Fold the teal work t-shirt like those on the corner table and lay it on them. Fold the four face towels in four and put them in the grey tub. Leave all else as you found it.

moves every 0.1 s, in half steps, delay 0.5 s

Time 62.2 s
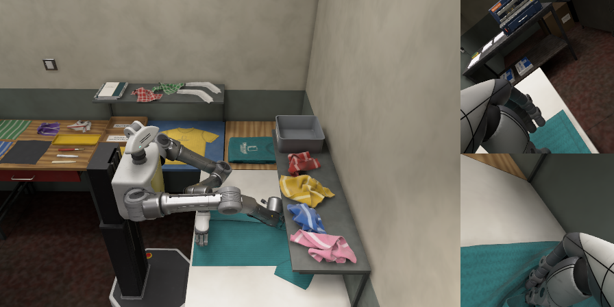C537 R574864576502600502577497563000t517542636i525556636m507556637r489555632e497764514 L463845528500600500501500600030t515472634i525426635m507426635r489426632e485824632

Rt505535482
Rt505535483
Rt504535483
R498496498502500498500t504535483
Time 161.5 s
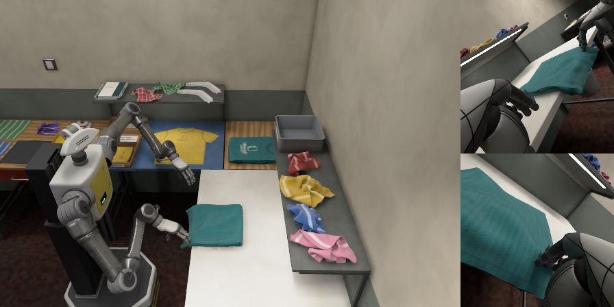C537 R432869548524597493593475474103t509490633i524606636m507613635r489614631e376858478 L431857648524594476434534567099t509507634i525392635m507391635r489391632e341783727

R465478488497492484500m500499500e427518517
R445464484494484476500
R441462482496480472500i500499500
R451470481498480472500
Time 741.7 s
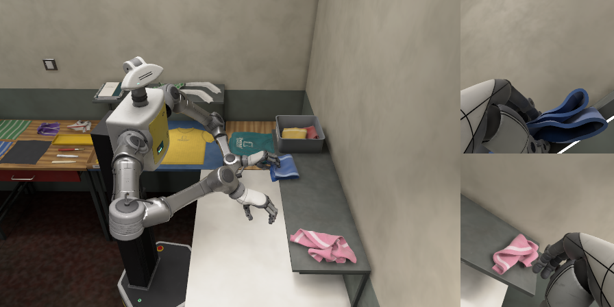C537 R528746474518598497597482485059t512513634i524588636m506589635r489589631e421696427 L558787597585552500448585501010t517462634i526436636m506435636r489440632e474773681

L498504504t503470487
L498506504500500498500t501482492i499510495m500504497r500498499
L500508504500500494500t498505499i501491499m500490499r500484500
L500510504499500490500t496522500i501480499m500481499r500479500
L500510504499500488500t496525501i500479500m500481500r500483500
L500506504499500486500t497520500i500482500m500487500r500488499
L500506502499500486500t499507500i500494500m500496500
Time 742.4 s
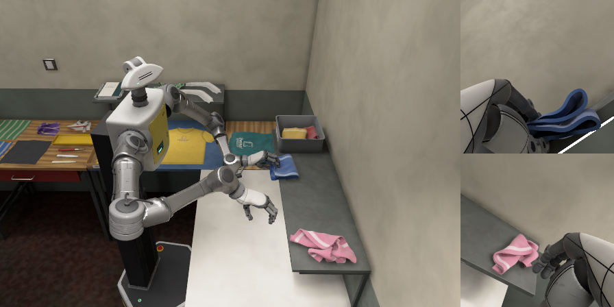C537 R528746474518598497597482485059t512513634i524588636m506589635r489589631e421696427 L558787597585552500448585501009t517461634i524437636m507435636r489440632e474773681

L500508502499500486500t500501500i500501500r500497500
L500508502499500486500t500498500m500501500
L498508502501500486500m500501500
L498508502501500486500
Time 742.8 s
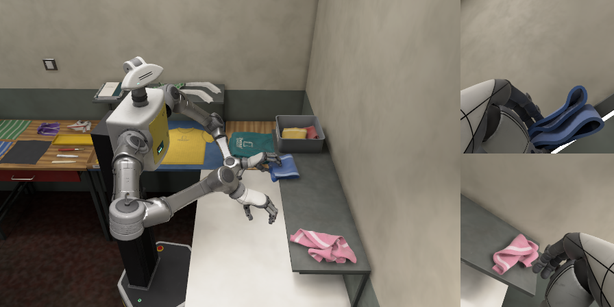C537 R528746474517598497597482485059t512513634i524588636m506589635r489589631e421696427 L558788597589546499454589501045t514479634i525418635m507417635r489419632e474774680

L498508502499500488500
L498506502499500492500
L498506502500500494500
L496506502500500494500
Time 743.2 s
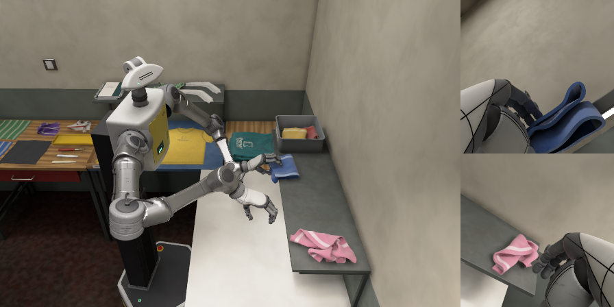C537 R528746474518598497597482485059t512513634i524588636m506589635r489589631e421696427 L559790597593536499464593500056t513485634i525414635m507413635r489413631e473776678

L496506502500500496500
L498506502500500496500
L498506502500500496500
L498506502500500496500
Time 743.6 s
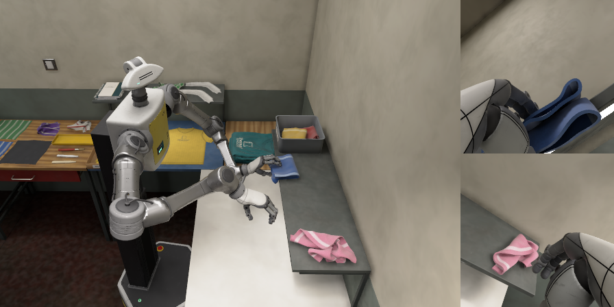C537 R528746474517598497597482485059t512513634i524588636m506589635r489589631e421696427 L559791597596528499472596500055t513485634i525414635m507413635r489413631e473777676

hold
Lm500502500
hold
Li500502500
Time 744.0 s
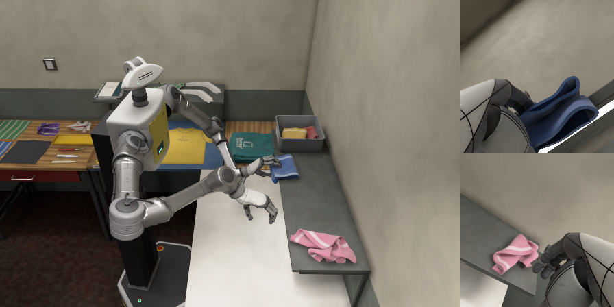C537 R528746474517598497597482485059t512513634i524588636m506589635r489589631e421696427 L559793597597524499476597500055t513485634i525413635m507413635r489413631e473777674

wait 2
L498498502t500497500i500504500m500504500r500504500
L498496502t501495500i500505500m500505500r500505500
L498494502500500502500i500505500m500506500r500505500
L498494502500500504500t501496500i500505500m500506499r500505500
L498492502500500504500t500497500i500505500m500506499r500505500
L498492502500500504500t500497501i500505500m500506500r500506500
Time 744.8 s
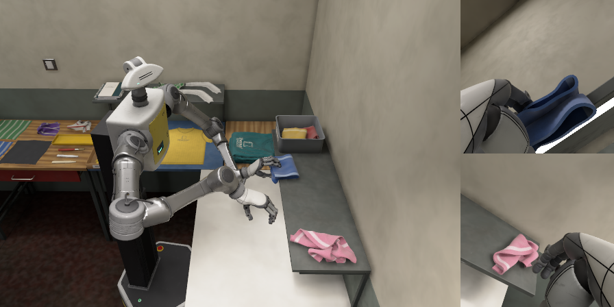C537 R528746474517598497597482485059t512513634i524588636m506589635r489589631e421696427 L559793597597522499478597500056t513485634i525413635m507413635r489413631e474778674

L498492502500500504500t500497500i500505500r500506500e506492504
L498492502500500506500t501496500i500506500m500506500r500506500
L498492502499500508500t501496500i500506500m500506500r500506499
L498492502499500508500t501496500i500506499m500506499r500506499
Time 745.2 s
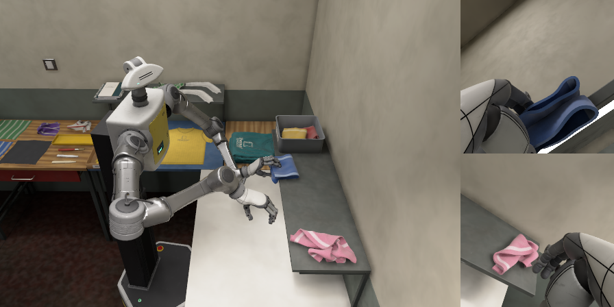C537 R528746474517598497597482485059t512513634i524588636m506589635r489589631e421696427 L559792597597524499476597500047t514480634i525416636m507417636r489417632e474777674

L496492502501500508500t501496500i500507499m500507499r500506499
L496490502501500510500t501496500i500506500m500507499r500505500
L496490504499500512500t501496500i500505500r500505500
L496490504499500512500t501496500i500506500m500506500r500505500
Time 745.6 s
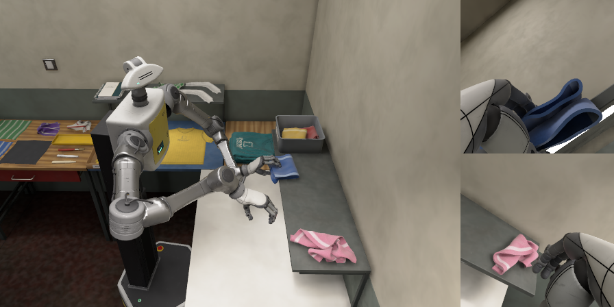C537 R528746474518598497597482485059t512513634i524588636m506589635r489589631e421696427 L559791597596527499473596501038t514476634i525422636m507422636r489423632e474776676

L498488502499500512500t501496500i500507500m500506500r500506500
L498488502499500514500t501496500i500507499m500507499r500506500
L498492502501500510500t501496500i499508499m500507499r500506499
L496496502500500506500t501495500i499507499m500507499r500507499
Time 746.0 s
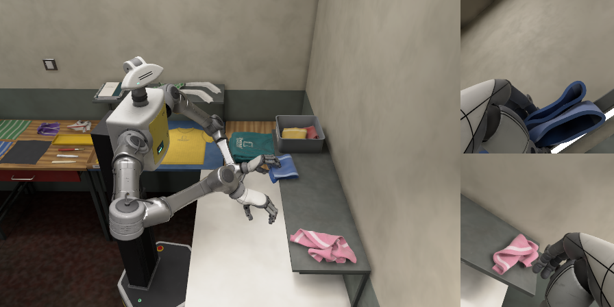C537 R528746474517598497597482485059t512513634i524588636m506589635r489589631e421696427 L559789597594533499467594501027t515471634i525427636m507428636r489428631e474775677

Lt501495500i499506500m499507499
Lt501494500i500507499m499507499r500506500
L498500502t501493500i500509499m500502499r500506499
Lt501490497i499508497m500506497r500508499
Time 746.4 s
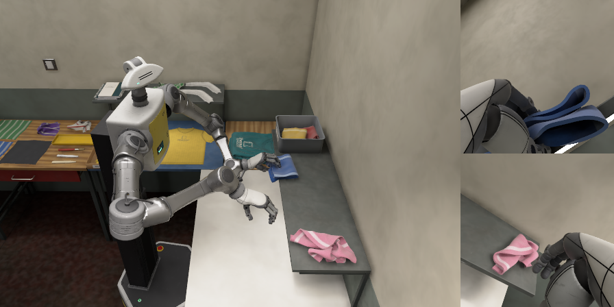C537 R528746474517598497597482485059t512513634i524588636m506589635r489589631e421696427 L559788597590543499457590500018t516467634i526433636m507434636r489434632e473774679

Lt503477492i497515494m499511495r500508499
Lt504466486i495521491m499515494r500507497
Lt505464484i495523491m499515494r500509496
Lt504465484
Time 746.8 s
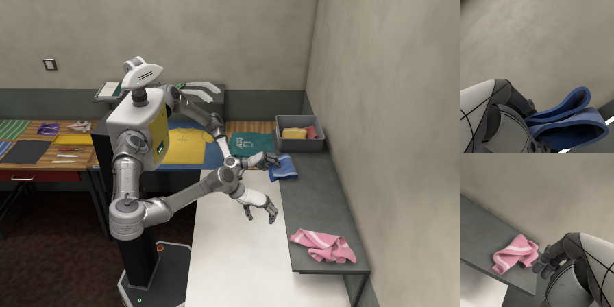C537 R528746474518598497597482485059t512513634i524588636m506589635r489589631e421696427 L558787597589545499455589501012t516465635i525437637m506437637r489439632e473774680

Lt504465484i497522490r500507497
Lt504465484r500507497
Lt504465484
Lt504465484i490517492
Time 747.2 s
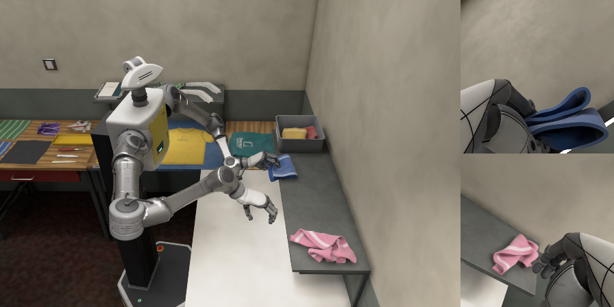C537 R528746474518598497597482485059t512513634i524588636m506589635r489589631e421696427 L558787597589545499455589501008t516462635i525439636m506438637r489442633e473774680

Lt504465484
Lt504465484
L498500502500500502500t504465484
L498490502500500504500t504465484
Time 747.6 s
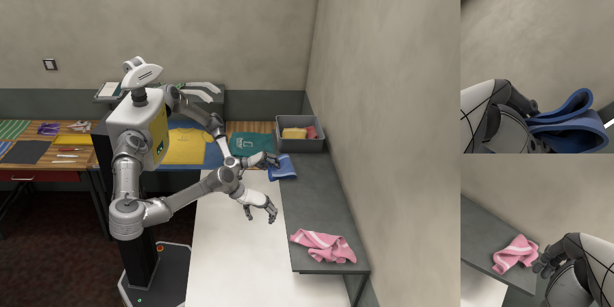C537 R527746474518598497597482485059t512513634i524588636m506589635r489589631e421696427 L558786597590544499456590501006t516462635i532443635m506438637r488442633e473774680

L498480504500500506500t504465484m500515493
L496474504t504465484e509488507
L494470504500500504500t504465484e511488507
L496470502500500504500t504465484e508490505
L496468502498500506500t504465484m497514493e508490503
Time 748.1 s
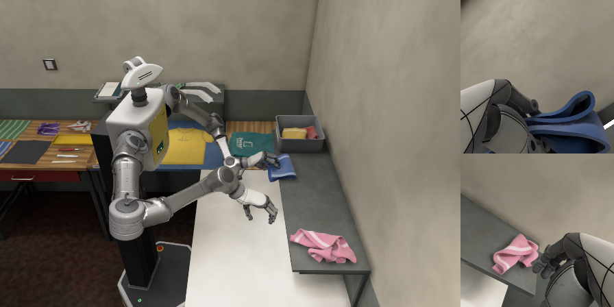C537 R528746474518598497597482485059t512513634i524588636m506589635r489589631e421696427 L558786597589545499455589500005t516462635i532443635m506438637r488442633e473774680

L498462504499500508500t504465484r501506497
L500458504501500512500t504465484
L500456506501500514500t504464484
L500454506499500512500t504464484
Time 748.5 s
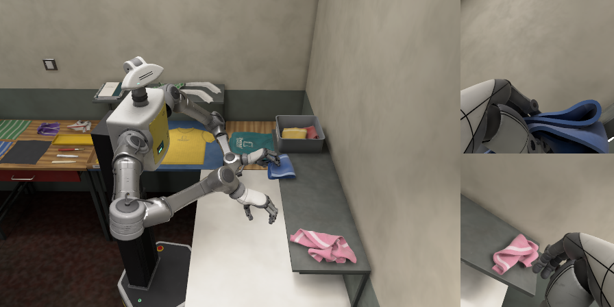C537 R528746474517598497597482485059t512513634i524588636m506589635r489589631e421696427 L558782598588548500452588501005t516462635i532443635m509439637r488443632e475772681

L500456506499500512500t504464484e520480503
L500456506501500514500t504464484e524476500
L500454506501498514500t505464484r500504498e524478498
L501454510499498512500t505464484e522476500
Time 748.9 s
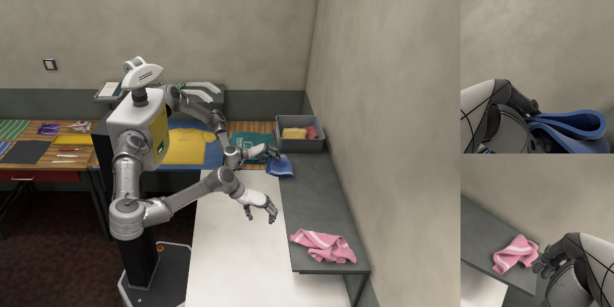C537 R528746474517598497597482485059t512513634i524588636m506589635r489589631e421696427 L558774598584554499446584501005t516462635i532443635m506439637r489445631e476770683

L507452518499500512500t505464484
L510452527499500512500t505464484
L512450533501498510500t505464484
L512450531501500510500t505464484
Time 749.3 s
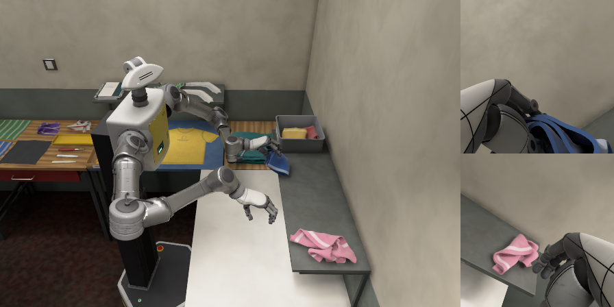C537 R528746474517598497597482485059t512513634i524588636m506589635r489589631e421696427 L558765599578562499438578501005t516462635i532443635m506439637r489445631e480766684

L512450531499500512500t505464484e517456519
L512450531499500512500t505464484e517454519
L512450531501500512500t505464484e517454517
L514456533501498510500t505464484e511460519
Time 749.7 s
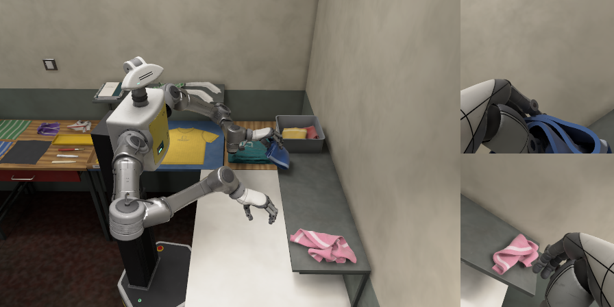C537 R528746474517598497597482485059t512513634i524588636m506589635r489589631e421696427 L560756602572570499430572501005t516462635i531443635m506439637r489445631e484760686

L517472539500498506500t505464484e500468524
L519486547498500504500t505464484i490517493
L522490551t505464484
L522490549500500502500t505464484i491518492
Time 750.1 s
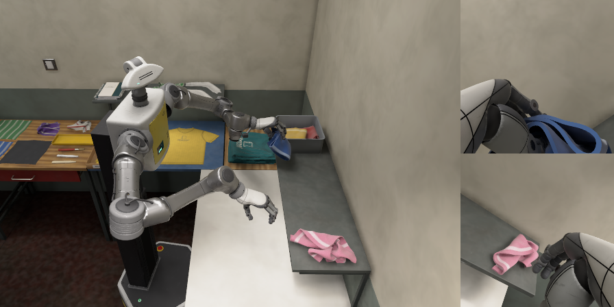C537 R528746475517598497597482485059t512513634i524588636m506589635r489589631e421696427 L563746608565576499424565501005t516463635i531443635m506439637r489445631e487751690

L524490548500500502500t505464484i493520491m500513494
L524490548500498502500t505464484
L521490547500498504500t505464484e488474525
L521490547t505463484i491517492e488472525
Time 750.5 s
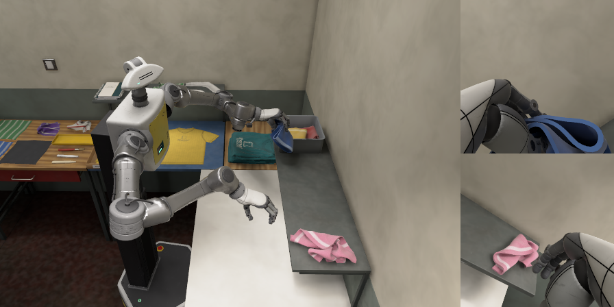C537 R528746474517598497597482485059t512513634i524588636m506589635r489589631e421696427 L567740616561579500421561501005t516463635i530442636m506440636r489445631e487744696

L522490549500500502500t505463484
L522490549500500502500t505463484
L521488547498500502500t505463484m499514494
L521492543500500502500t505463483
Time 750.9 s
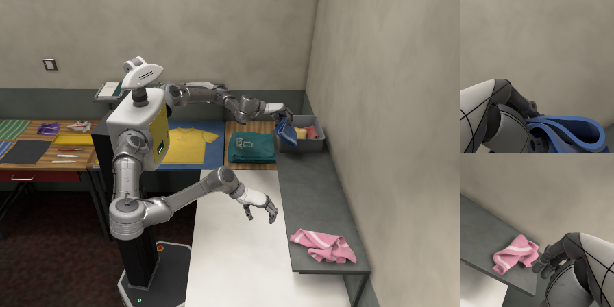C537 R528746475518598497597482485059t512513634i524588636m506589635r489589631e421696427 L573738627559580500420559501004t516463635i530444636m507440636r489446631e483739702

L519498539t505463483i490517492
L516504533t505463483
L516506529t505463483
L516506529t505463483
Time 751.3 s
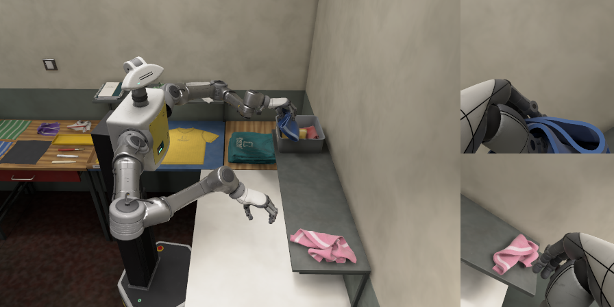C537 R528746475517598497597482485059t512513634i524588636m506589635r489589631e421696427 L579737637557582500418557500004t516463635i531444635m507440637r489446631e480734708

L516504529t505463483
L516504529t505463483e496494504
L514506529t505463483e496492504
L514506529t505463483
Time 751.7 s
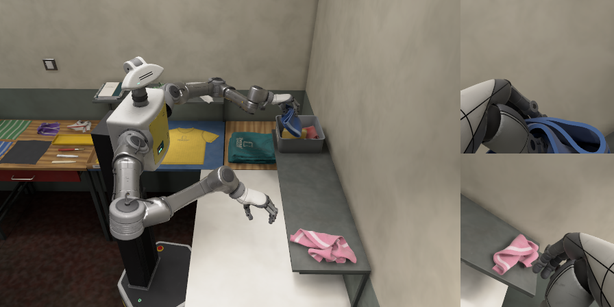C537 R528746475517598497597482485059t512513634i524588636m506589635r489589631e421696427 L583737645556583500417556500004t516463635i531444635m508441637r489446631e477731711

L516506529t505463483
L516506527t505463483
L516504529t505463483
L512504525t505463483
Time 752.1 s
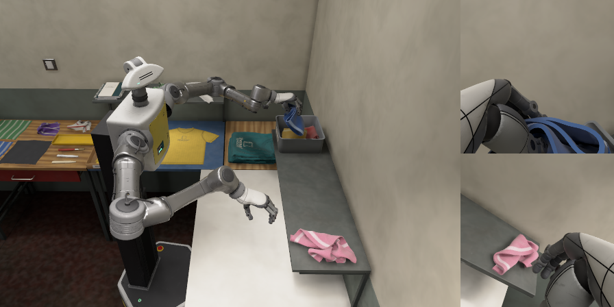C537 R528746475517598497597482485059t512513634i524588636m506589635r489589631e421696427 L588738651556583500417556500004t516463635i531444635m508441637r489446631e476730712

Lt505463483
L498498502t505463483
Lt505463483
L498498500500502500500t505463483
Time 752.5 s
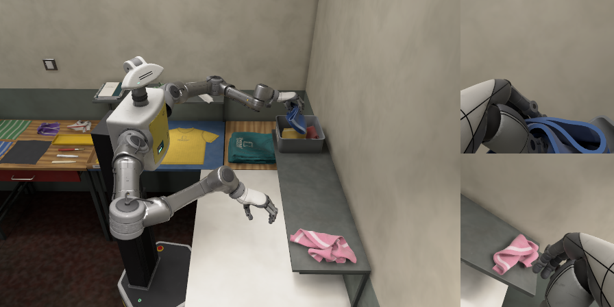C537 R528746475517598497597482485059t512513634i524588636m506589635r489589631e421696427 L592740657556583500417556500004t516463635i531444635m508441637r489446631e475730713

L498498500t505463483
Lt505463483
Lt505463483
Lt505463483
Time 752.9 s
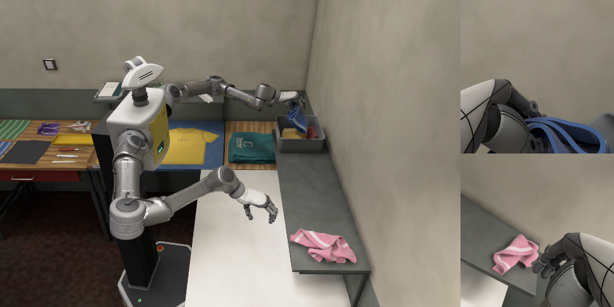C537 R528746475517598497597482485059t512513634i524588636m506589635r489589631e421696427 L594741660557582500418557500004t516463635i531444635m508441637r489446631e474730713

L496498498t505463483
L496498496t505463483
Lt505463483
L496496500t505463483
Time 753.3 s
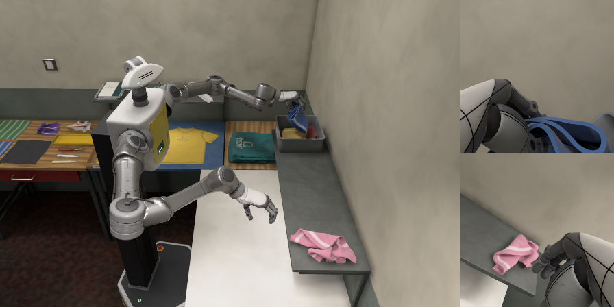C537 R528746475517598497597482485059t512513634i524588636m506589635r489589631e421696427 L594741660557582500418557501004t516463635i531444635m508441637r489446631e474730714

Lt505463483
Lt505463483
Lt505463483
Lt505463483
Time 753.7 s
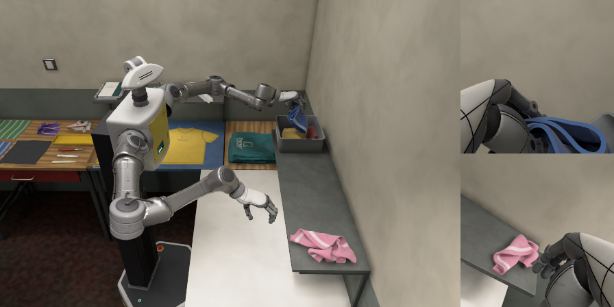C537 R528746475517598497597482485059t512513634i524588636m506589635r489589631e421696427 L594741660557582500418557501004t516463635i531444635m508441637r489446631e474730713

L498498500500500502500t505463483
L498500500501500510500t505463483
L498502500499500518500t505463483
L500502500499500520500t505463483
L500502498500500522500t505462483
L500500498500502522500t505462483
L500500500500502522500t505462483
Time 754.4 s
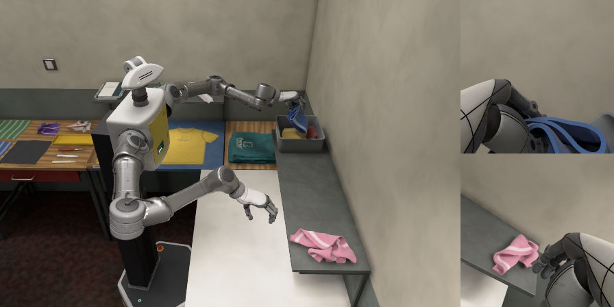C537 R528746475517598497597482485059t512513634i524588636m506589635r489589631e421696427 L594741660556583500417556501004t516463635i531444635m508441637r489446631e474730714

L500500502502500522500t505462483
L500502500502500524500t505462483
L500504498500500524500t505462483
L500502500500500522500t505462483
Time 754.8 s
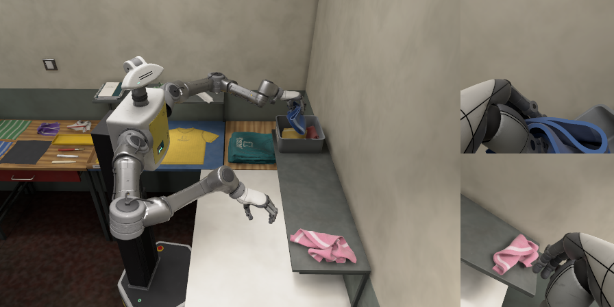C537 R528746475517598497597482485059t512513634i524588636m506589635r489589631e421696427 L594742660544590500410544500004t516463635i531444635m508441637r489446631e478724713

L500506500499500520500t505462483
L498508500501500518500t505462483
L498510500501500518500t505462483
L496510500499500518500t505462483
